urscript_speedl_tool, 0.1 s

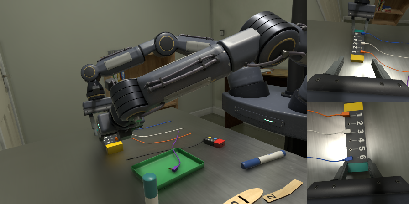R -215 312 782, 16 93 -34, -91 0 -42, 50. L -133 250 603, -33 61 72, 91 0 42, 76. Camera 329, -2 27 96, 100 9 0

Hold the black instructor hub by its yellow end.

speedl(in_tool([0.008, 0.002, -0.030, 0.00, -0.06, 0.00]), a=5) # right
rq_move(94) # right
speedl(in_tool([-0.031, 0.002, 0.056, 0.00, 0.00, 0.00]), a=5) # left
rq_move(79) # left
